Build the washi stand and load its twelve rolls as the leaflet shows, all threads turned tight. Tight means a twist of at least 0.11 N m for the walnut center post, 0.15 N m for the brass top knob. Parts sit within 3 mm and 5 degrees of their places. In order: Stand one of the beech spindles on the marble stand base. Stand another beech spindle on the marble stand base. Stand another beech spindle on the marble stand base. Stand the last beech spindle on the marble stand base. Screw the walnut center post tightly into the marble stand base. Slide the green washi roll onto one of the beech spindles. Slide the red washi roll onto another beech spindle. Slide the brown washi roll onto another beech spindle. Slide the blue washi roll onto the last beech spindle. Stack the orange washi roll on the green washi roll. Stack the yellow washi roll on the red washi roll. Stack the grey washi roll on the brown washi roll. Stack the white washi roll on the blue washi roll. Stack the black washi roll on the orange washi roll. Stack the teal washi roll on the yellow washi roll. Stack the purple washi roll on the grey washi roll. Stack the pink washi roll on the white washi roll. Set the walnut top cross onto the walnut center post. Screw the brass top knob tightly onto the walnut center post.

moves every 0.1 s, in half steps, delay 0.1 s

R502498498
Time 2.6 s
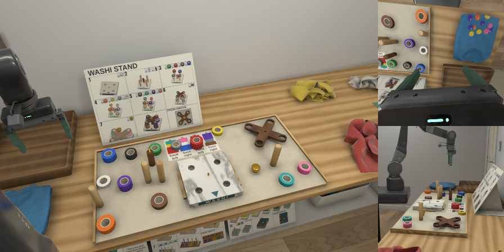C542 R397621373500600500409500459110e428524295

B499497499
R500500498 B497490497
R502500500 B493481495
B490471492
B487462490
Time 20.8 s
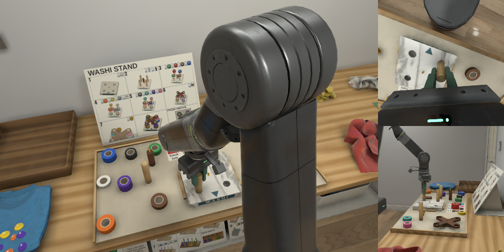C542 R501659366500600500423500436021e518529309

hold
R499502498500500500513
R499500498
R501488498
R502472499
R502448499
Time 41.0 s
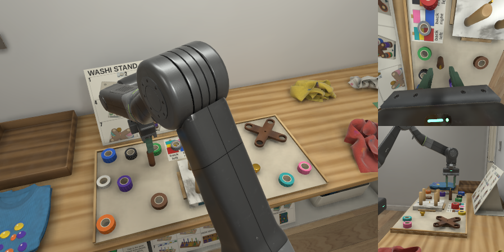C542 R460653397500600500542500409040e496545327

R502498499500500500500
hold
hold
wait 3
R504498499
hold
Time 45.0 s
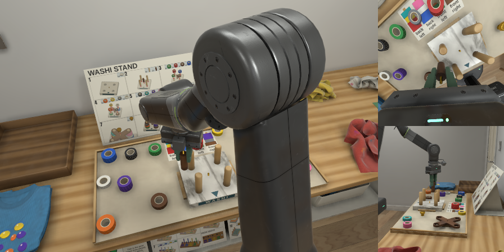C542 R495645377500600500599500489022e519528308

R575496512500452500500
R553508513499470498500
R531516508499486498500
R513512503
R504502499502498499500
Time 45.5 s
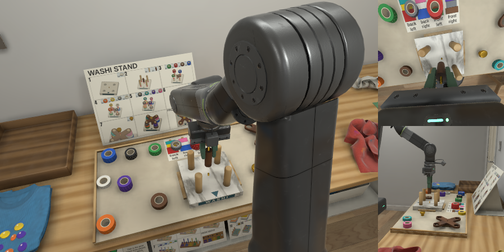C542 R510646380500600499598500519022e523528311

hold
R499498498
hold
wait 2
R500500500
hold
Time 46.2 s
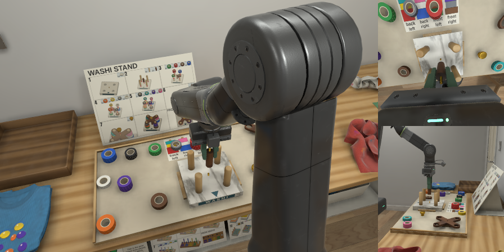C542 R510646380500600500598500520022e523528310

R499498498
hold
hold
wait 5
R500510500
R500524500
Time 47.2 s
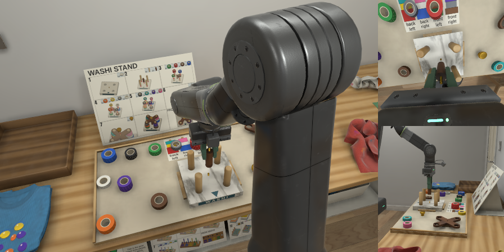C542 R510647380500600500598500520022e523528311

R500538500
R500544500
R500538500
R501528498
R501516498
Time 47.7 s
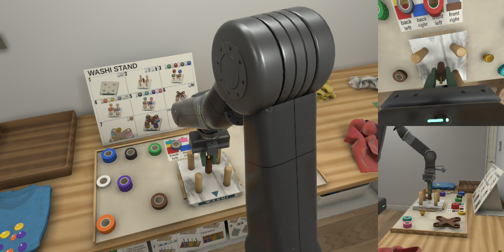C542 R509657380500600500598500520022e520531317

R501510498
hold
hold
R500498500
hold
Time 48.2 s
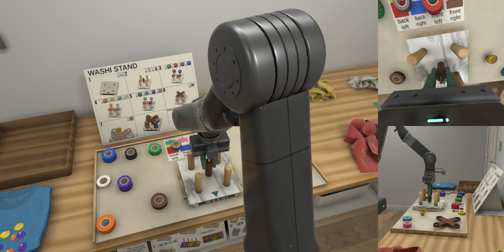C542 R510659380500600500598500520022e520532318

R499500498
R501504498
R501508498501508502500
R502506499501550502500
R501504498500596500500
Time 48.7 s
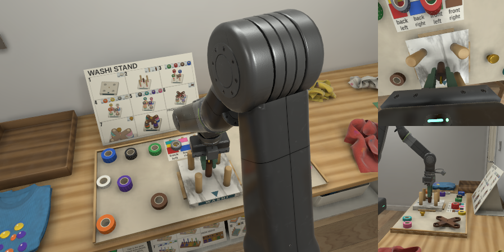C542 R510660380500600500600500505022e519532319

R501504498500616500500
R501504498500620500500
R501504498500620500500
R501504498500620500500
R501504498500622500500
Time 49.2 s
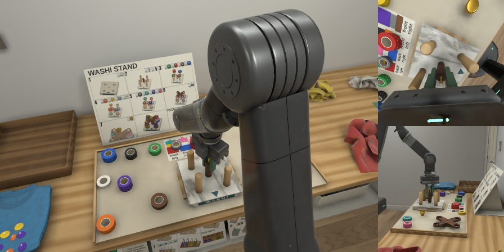C542 R510660380500600500550500413022e520532319

R501504498500622500500
R501504498500620500500
R499504496500620500500
R499504496500622500500
R499504496500622500500
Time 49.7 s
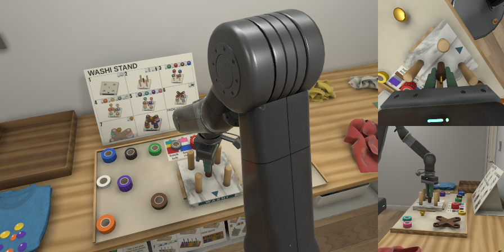C542 R510660380500600500443500418022e519532319

R499504498500620500500
R499504498500620500500
R499504498500620500500
R499504498500622500500
R499504498500622500500
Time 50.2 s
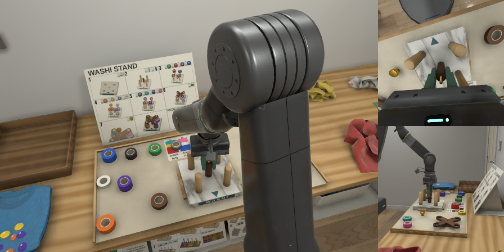C542 R510660380500600500401500515022e519532319

R498504499500620500500
R499504498500620500500
R500504500500622500500
R500504500500622500500
R500504500500620500500
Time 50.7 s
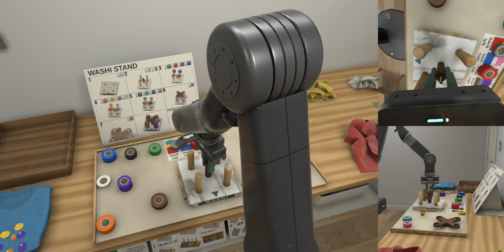C542 R509660380500600500471500596022e519532319

R500504500500620500500
R500504500500620500500
R500504500500622500500
R500504500500614500500
R500504500500570500500
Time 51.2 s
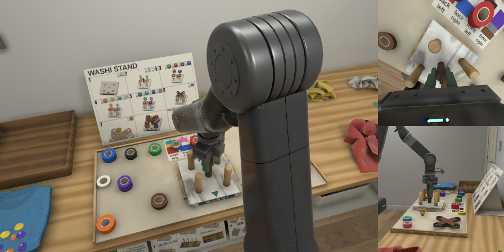C542 R509660380500600500572500569022e519532319

R500504500500526500500
hold
hold
R499504498500500500510
hold
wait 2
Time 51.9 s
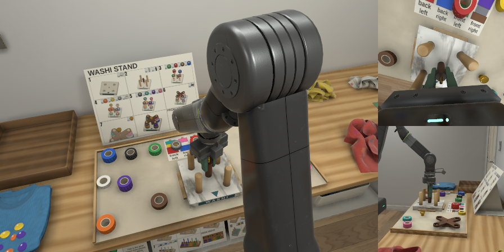C542 R509660380500600500579500561026e519533319

R502502499500492500500
R501498498500452500500
R503498495500410500500
R501498496500388500500
R501498498501384502500
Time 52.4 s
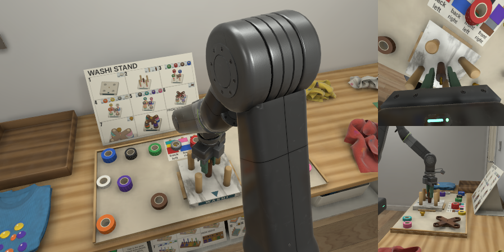C542 R510661380500600500544500590032e519533319

R502498499501384502500
R502500499500384500500
R499500498500384500500
R499498498500384500500
R501498498500384500500
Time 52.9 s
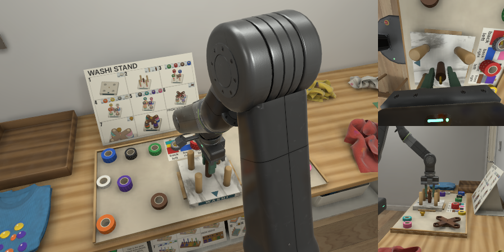C542 R510661380500600500441500581032e519533319

R501500498500384500500
R501500498500384500500
R499498498500384500500
R499498498500384500500
R502498499501384502500
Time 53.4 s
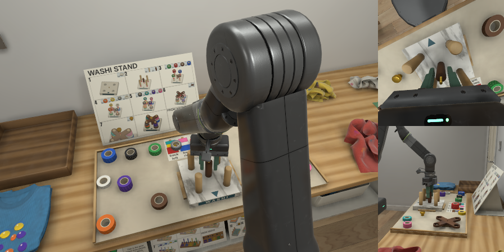C542 R509661380500600500401500485032e519533319

R502500499501386502500
R501500498502386499500
R499498498502384499500
R499498498500384500500
R502498499500384500500
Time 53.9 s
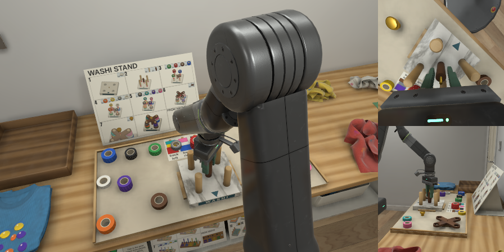C542 R510661380500600500467500406032e519533319

R501500498500384500500
R501498498500384500500
R499498498500390500500
R500498500502416499500
R499500498502448499481
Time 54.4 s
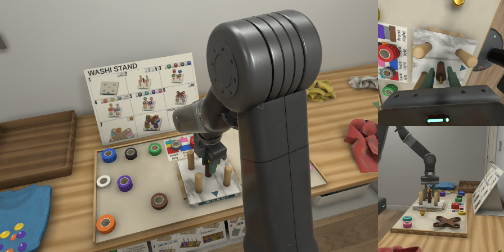C542 R510660380500600500565500424032e519533319

R501500498500476500500
hold
hold
hold
hold
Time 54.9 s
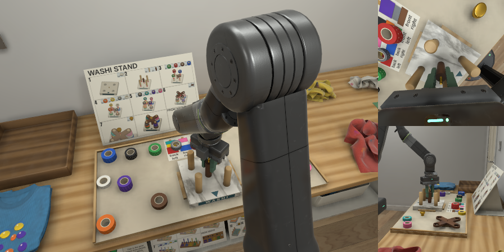C542 R510661380500600500577500436022e519533319

R499498498500508500500
R499498498500550500500
R499498498500594500500
R499498498500614500500
R499498498500618500500
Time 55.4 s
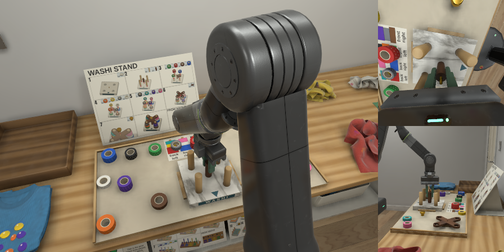C542 R510661380500600500529500404022e519533319

R499498498500620500500
R499498498500620500500
R499498498500620500500
R499498498500620500500
R499498498500620500500
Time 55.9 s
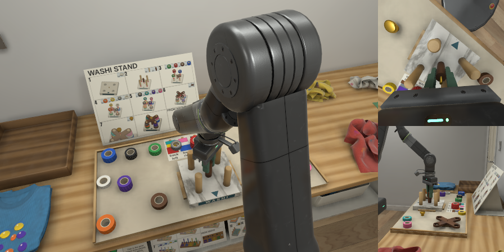C542 R510661380500600500426500433022e519533319

R499498498500620500500
R501498498500618500500
R501498498500618500500
R499498498500620500500
R499498498500620500500
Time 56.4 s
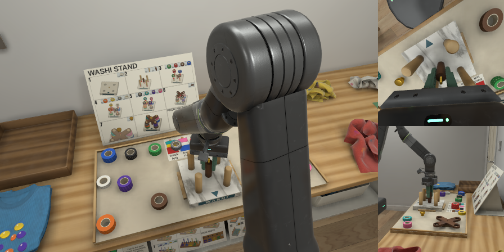C542 R510661380500600500407500537022e519533319

R499498498500620500500
R499498498500620500500
R499498498500620500500
R499498498500618500500
R499498498500618500500
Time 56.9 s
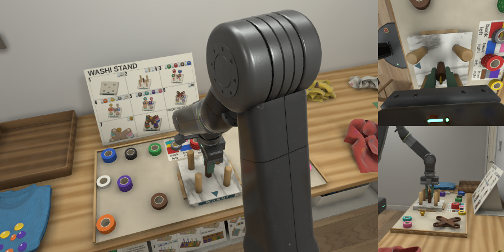C542 R510661380500600500493500600022e519533319

R499498498500620500500
R499498498500620500500
R499498498500612500500
R499498498500570500500
hold
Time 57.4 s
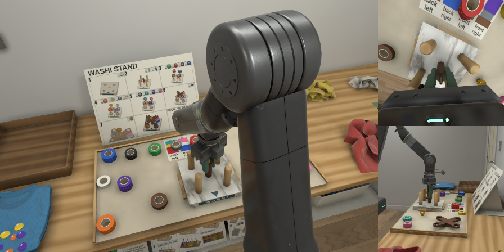C542 R510661380500600500578500562022e519533319

R499498498500504500500
hold
hold
R499498498500498500510
hold
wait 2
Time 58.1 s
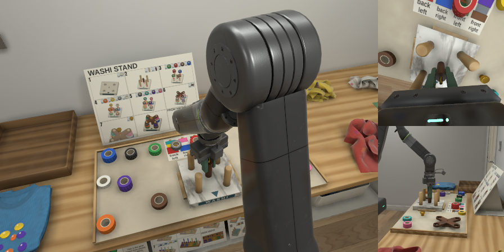C542 R510661380500600500580500560028e519533319

hold
hold
R502500499500492500500
R502500499500452500500
R501498498501408502500
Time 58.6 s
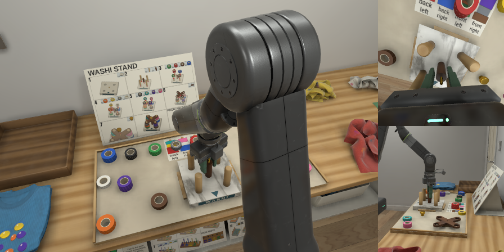C542 R510661380500600500569500572032e519533320

R501498498501388502500
R501498498500384500500
R499500498500384500500
R499500498500384500500
R502498499500384500500
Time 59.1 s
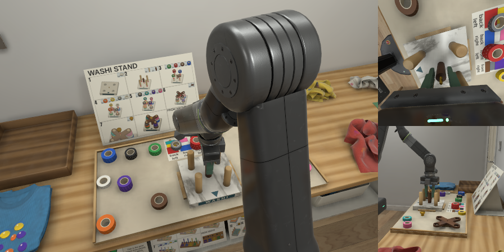C542 R509661380500600500470500595032e519533319

R501498498500384500500
R501498498500384500500
R499498498500384500500
R500498500500384500500
R501500498500384500500
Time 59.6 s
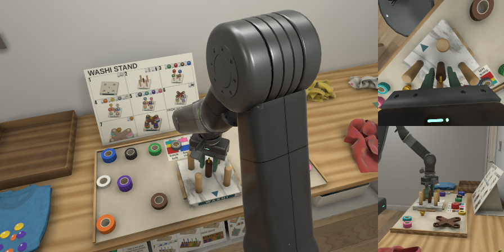C542 R510661380500600500402500517032e519533319

R501500498501384502500
R501498498501384502500
R502498499500384500500
R499498498502384499500
R499500498502386499500
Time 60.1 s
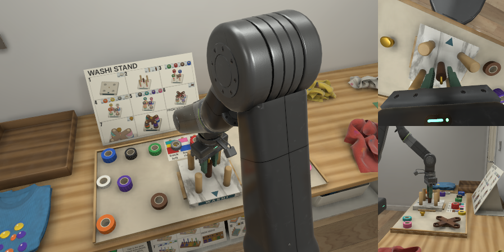C542 R510661380500600500439500421032e519533319

R501498498500386500500
R502498499500384500500
R500498500500384500500
R499500498500384500500
R501500498500390500500
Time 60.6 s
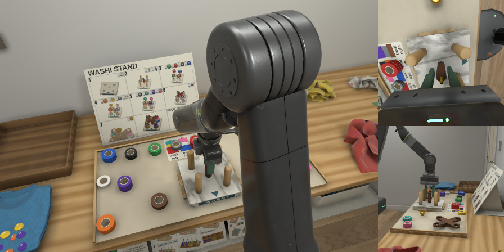C542 R510661380500600500542500409032e519533320

R501498498500416500500
R501498498501448502481
R499498498501476502500
hold
hold
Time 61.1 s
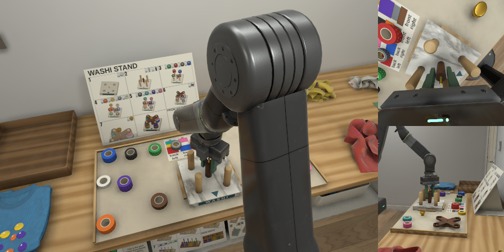C542 R510661380499600499577500436022e519533319

hold
R502500499502500499500
R502500499502508499500
R500500500500550500500
R500500500500594500500
R501500498500614500500
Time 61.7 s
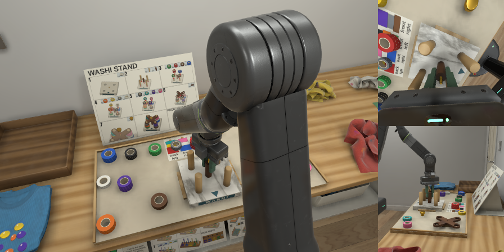C542 R510661380499600500549500413022e519533320

R501500498500620500500
R501500498499620498500
R501500498499620498500
R501500498500620500500
R501500498498618501500
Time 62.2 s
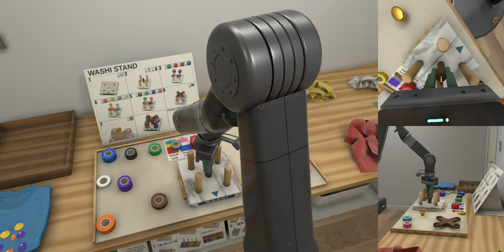C542 R510661380500600500443500418022e519533319

R501500498498618501500
R501500498498620501500
R501500498498620501500
R499500498498620501500
R499500498498620501500
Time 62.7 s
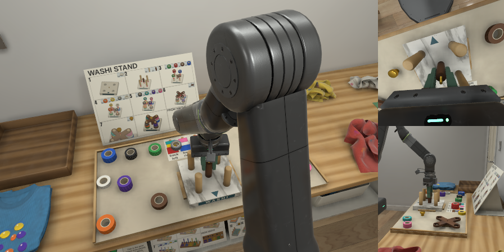C542 R510661380500600500401500516022e519533319

R499500498498620501500
R499500498498620501500
R499500498500620500500
R499500498501618502500
R499500498501618502500
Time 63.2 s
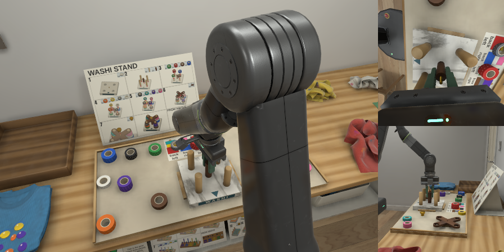C542 R510661380500600500471500596022e519533319

R499500498500620500500
R499500498501620502500
R499500498501620502500
R499500498500612500500
R499500498500570500500
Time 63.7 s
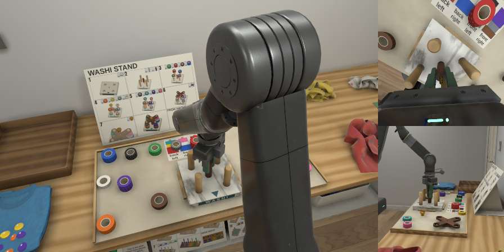C542 R510661380500600500572500569022e519533320

hold
R499500498501504502500
hold
hold
R499500498500500500510
hold
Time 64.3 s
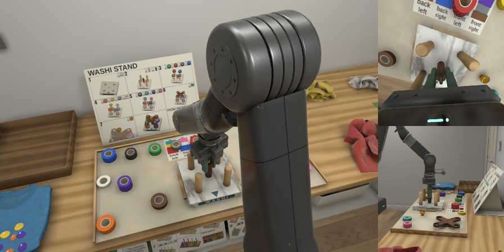C542 R510661380500600500580500560022e519533320

hold
hold
R502498499501492502500
R502498499501452502500
R501498498500412500500
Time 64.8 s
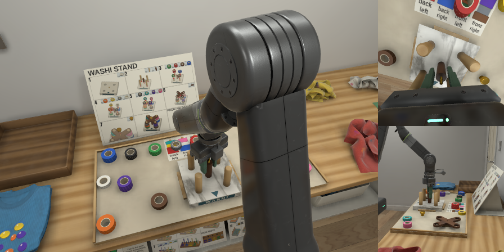C542 R510661380499600500570501572032e519533320

R499498498500394500500
R499498498500390500500
R502500499500388500500
R501500498500388500500
R501498498501390502500
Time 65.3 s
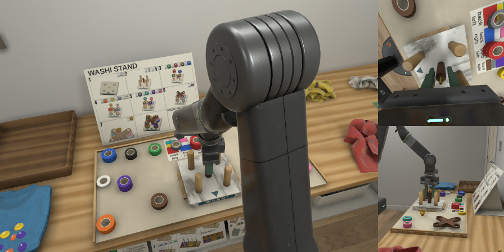C542 R510661380500600500475500597032e519533320

R499498498501390502500
R500498500500388500500
R500498500502388499500
R501500498502390499500
R501500498500390500500
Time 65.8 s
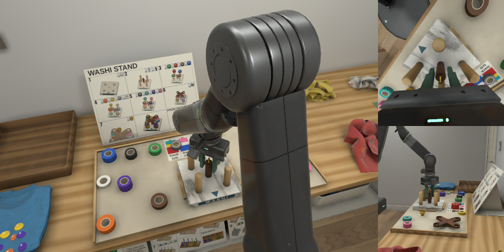C542 R510661380500600500404500527032e519533319

R501498498500390500500
R501498498500390500500
R501498498500388500500
R500500500500388500500
R500500500500390500500
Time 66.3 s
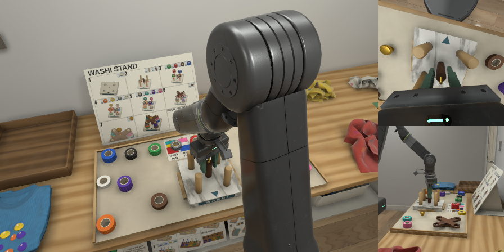C542 R510661380500600500428500431032e519533320

R499498498500390500500
R501498498500388500500
R501498498500388500500
R501500498500390500500
R499500498501394502500
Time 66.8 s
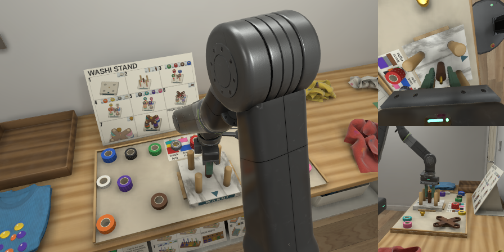C542 R510661380500600499524499403032e519533320

R499498498501420502500
R502498499502450499481
R502498499502476499500
hold
hold
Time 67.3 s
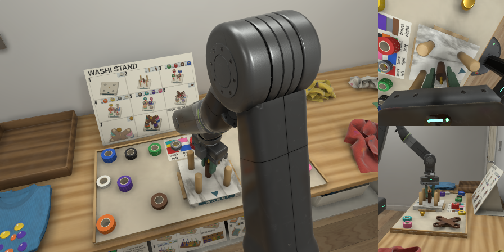C542 R510661380500600500562500422022e519533319

hold
hold
R499498498500508500500
R499500498500548500500
R499500498500590500500
R499500498500610500500
